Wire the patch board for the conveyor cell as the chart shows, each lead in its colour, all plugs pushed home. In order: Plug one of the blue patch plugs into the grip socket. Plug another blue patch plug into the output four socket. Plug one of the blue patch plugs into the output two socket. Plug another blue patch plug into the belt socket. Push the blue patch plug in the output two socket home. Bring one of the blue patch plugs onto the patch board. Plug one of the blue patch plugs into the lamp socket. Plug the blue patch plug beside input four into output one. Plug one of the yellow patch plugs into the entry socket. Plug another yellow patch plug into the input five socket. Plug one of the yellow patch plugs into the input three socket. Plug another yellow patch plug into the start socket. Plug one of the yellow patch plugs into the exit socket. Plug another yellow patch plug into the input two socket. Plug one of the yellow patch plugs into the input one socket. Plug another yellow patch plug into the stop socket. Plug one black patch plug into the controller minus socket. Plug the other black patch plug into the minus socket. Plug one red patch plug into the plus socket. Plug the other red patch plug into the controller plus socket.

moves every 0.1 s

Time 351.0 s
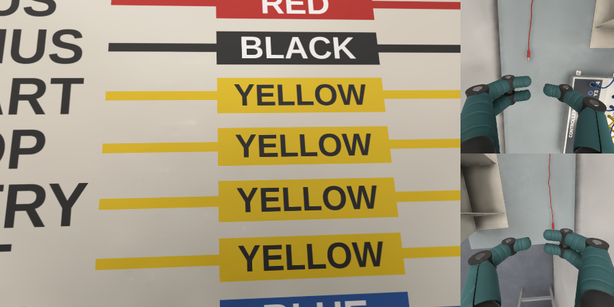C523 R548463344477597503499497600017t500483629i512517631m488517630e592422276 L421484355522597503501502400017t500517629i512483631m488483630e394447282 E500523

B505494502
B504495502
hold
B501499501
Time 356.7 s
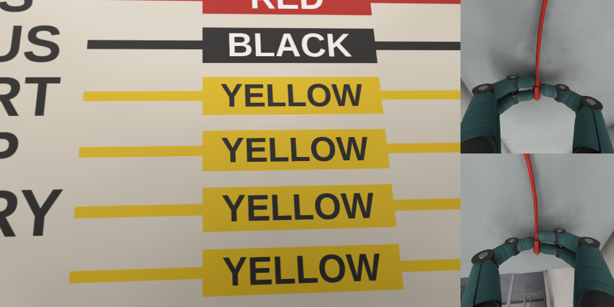C523 R552546367521598505499495600006t500487630i512508630m488511631e566462299 L438544366479598505501505400007t500512629i512489631m488488631e419472296 E500523

R488474500m500486493 L510476500
R481466499500501500500t500516489m500486492e489480499 L516470501500500499500
R475461497500502500500i500488493m500485492e485476498 L519466502499500496500
R473457495499505500500t500517489 L517462504499500490500
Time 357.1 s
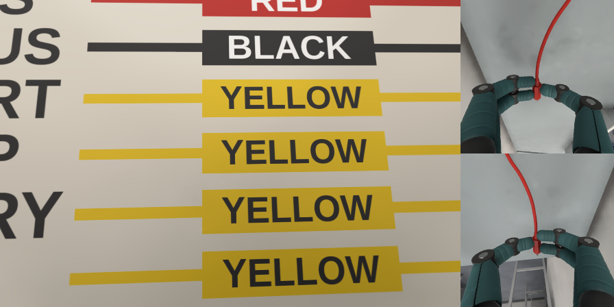C523 R544531366521598505500495600005t500487630i512508630m488511631e562454299 L445531366482598504501505400007t500512629i512489631m488488631e421466297 E500523

R474457493499507500500t500517488 L512462505499500484500
R475455492499509501500t500518488i500487492m500484491 L505461508500499479500e488486496
R476456490499510502500t500518487 L501463509500498477500
R477456490500511507500i500486491m500483490 L500466508500495477500
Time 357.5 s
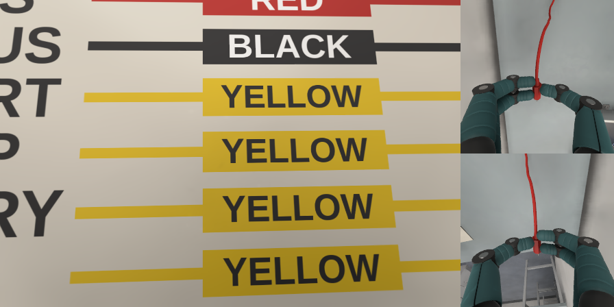C523 R533512363520598501513496599005t500487630i512508630m488511631e556445297 L449514369511599504503504400006t500512629i512490631m488488631e418460296 E500523

R479455490502511514500 L500470507500492478500
R480455490504510520500t500519486 L501472506501489480500i500515491m500518490
R480456490505510523500t500520485i500485490m500482489e531471485 L501473506502487481500
R479456489506510524500 L501474505503486481500
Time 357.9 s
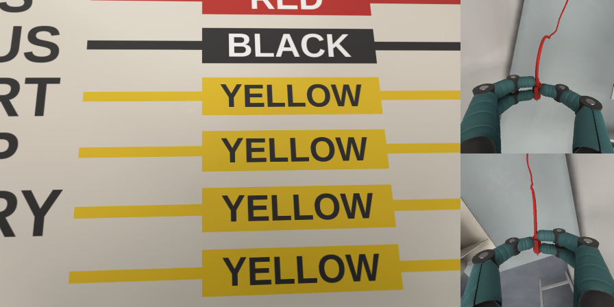C523 R522492359493600506530497595005t500487630i512507630m488511631e566433292 L450501372541591510520502402006t500512629i512490631m488488631e410459293 E500523

R478456489507509524500 L500474505504486482500e471499487
R479455489508507524500 L501471506505485484500
R480456489509505524500 L503470506505484486500
R479458489509502524500 L504467506504482490500
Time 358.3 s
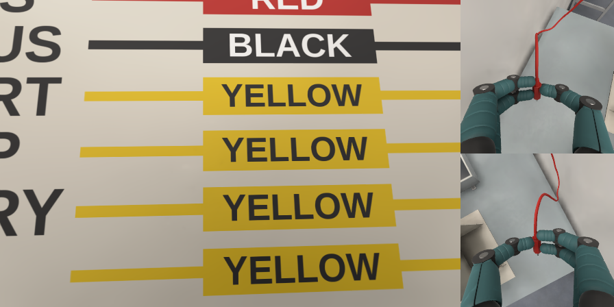C523 R512472354459589520542498591005t500487630i512507630m488511631e582426284 L451488375557577528542501409006t500512629i512490631m488488631e399459288 E500523

R479458490509500524500e528497485 L504460508502480494500
R482463491508499521500 L504462508501481497500
R486470493507499516500 L504469506500484499500
R492485497504499509500 L502483504500490499500
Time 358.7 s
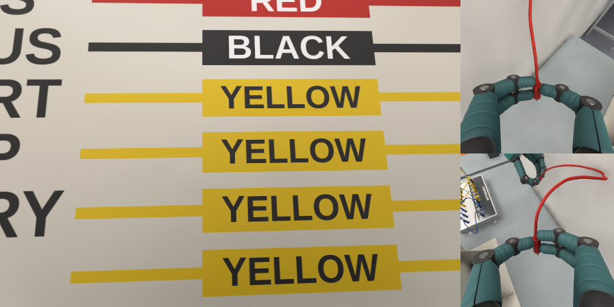C523 R503455350435570530541500591005t500487630i512507630m488511631e592425279 L453473378551573544566500424006t500512629i512490631m488488631e397451285 E500523

R497495499
R499500500500500501500
hold
hold
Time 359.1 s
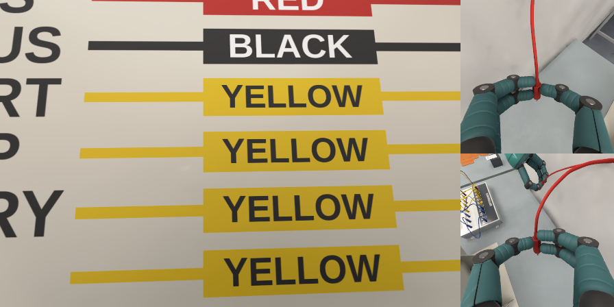C523 R503454350432567531541500591005t500487630i512507630m488511631e593426279 L453471379550573546568500427006t500512629i512490631m488488631e397451285 E500523

hold
hold
hold
hold
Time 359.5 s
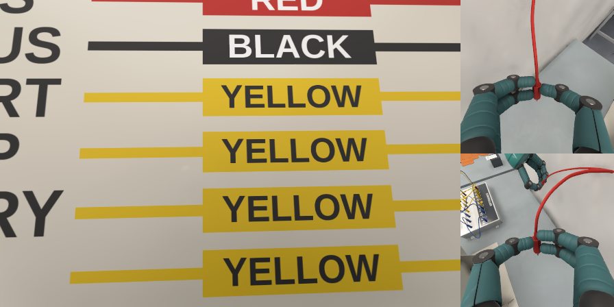C523 R503454350432567531541500591005t500487630i512507630m488511631e593426279 L453471379551573546568500427006t500512629i512490631m488488631e397451285 E500523

B499501500
B498503499
B497504498
B497505498
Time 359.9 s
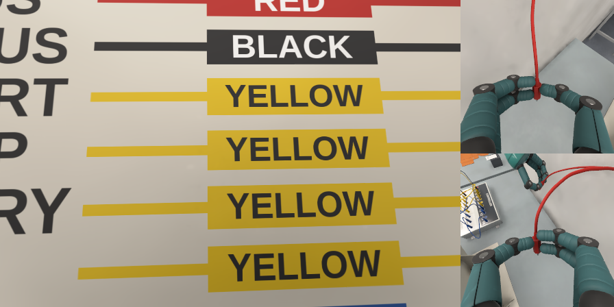C523 R503454350432567531541500591005t500487630i512507630m488511631e593426279 L453471379551573546568500426006t500512629i512490631m488488631e397451285 E500523

B496507497
B494509496
B493510496
B492511496
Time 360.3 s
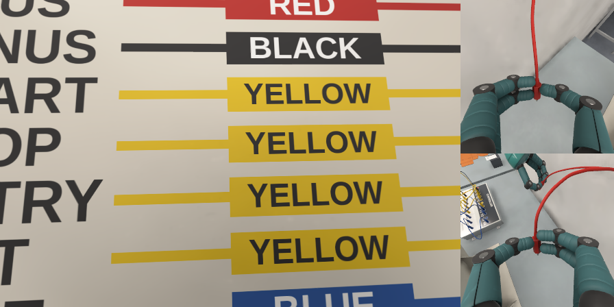C523 R503454350432567530541500591005t500487630i512507630m488511631e593426279 L453471379551573546568500426006t500512629i512490631m488488631e397451285 E500523

B492513495
B491514494
B490516494
B489517493
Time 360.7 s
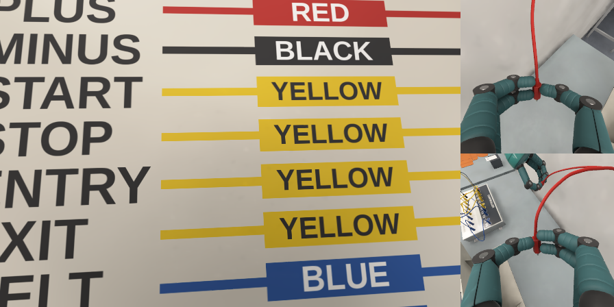C523 R503454350432567530541500591005t500487630i512507630m488511631e593426278 L453471379550573546568500426006t500512629i512490631m488488631e397451284 E500523

B488518492
B487519492
B486521492
B485522491
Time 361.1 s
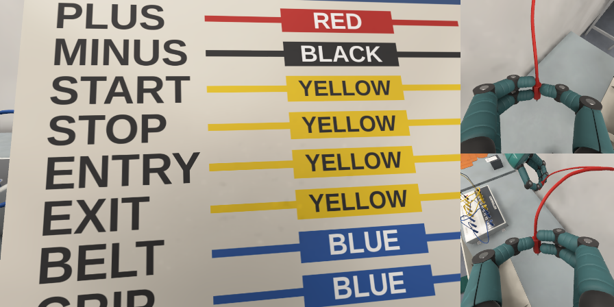C523 R503454350432567530541500591005t500487630i512507630m488511631e593426279 L453471379550573546568500426006t500512629i512490631m488488631e397451284 E500523

B485523491
B484525490
B483526490
B482527489
